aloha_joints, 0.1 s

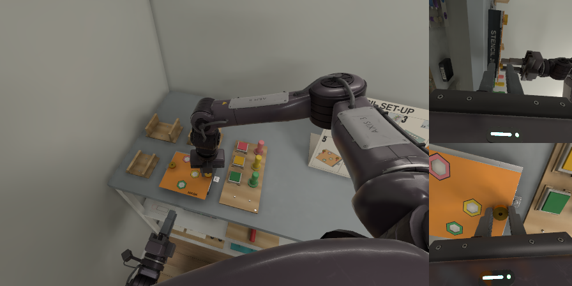R joints 80 28 -104 88 -70 -9 -13, 472 -112 914, 0 0 -100, -28 -96 0, 26. L joints -23 30 -44 94 20 31 104, 367 45 893, 83 -56 1, -1 0 100, 18. Torso joints 850. Base. Head -18 52. Camera 126 -24 1554, 58 -19 -79, -31 -95 0
[-0.401, 0.515, -0.759, 1.643, 0.346, 0.536, 1.808, 0.17, 1.388, 0.484, -1.822, 1.539, -1.226, -0.155, -0.235, 0.23, 0.850, 0.000, 0.000, 0.000, -0.314, 0.909]

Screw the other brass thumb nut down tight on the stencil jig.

[-0.401, 0.514, -0.759, 1.642, 0.346, 0.538, 1.808, 0.17, 1.333, 0.494, -1.743, 1.531, -1.274, -0.201, 0.229, 0.16, 0.850, 0.000, 0.000, 0.000, -0.313, 0.909]
